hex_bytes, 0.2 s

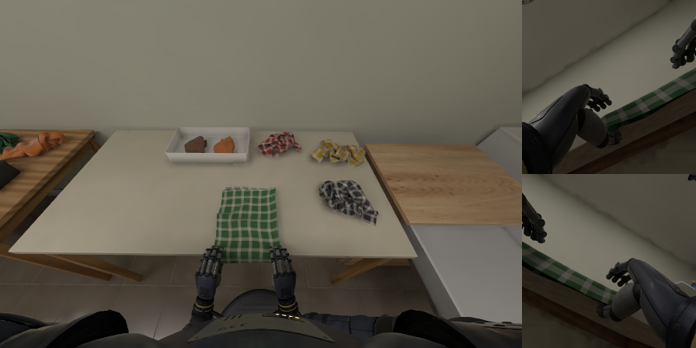R 44 673 182, -21 8 97, -2 -100 8, 56, tips 15 13 124, 21 83 125, 4 84 125, -13 81 122, -26 81 111. L -145 674 181, 20 9 97, -2 100 -9, 57, tips 15 -11 124, 21 -83 125, 4 -83 125, -12 -84 122, -27 -83 111. Base. Head 0 50. Camera 1472, 0 77 64, 100 0 0

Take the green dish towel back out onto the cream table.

7FF8047DC80080080068A8008008008008008008008008008008008008007F58128037FB7EE80080080069B8047EC800800800800800800800800800800800800800800800800800800
